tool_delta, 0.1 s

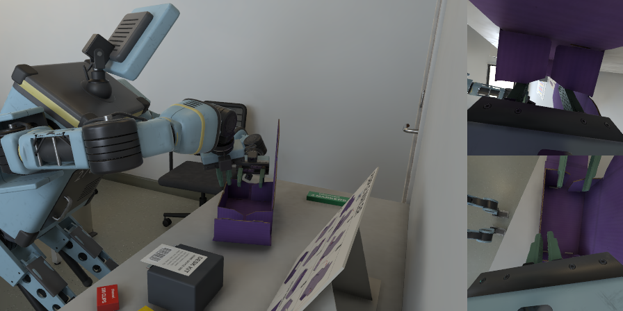R -11 383 1018, 9 91 40, 96 -18 19, 11. L 68 438 1151, -11 32 -94, 99 -4 -13, 57. Base. Camera 510, 1 29 96, 100 -4 0

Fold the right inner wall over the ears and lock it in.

R454501467494507458496 L512501503500501499501 B500500500
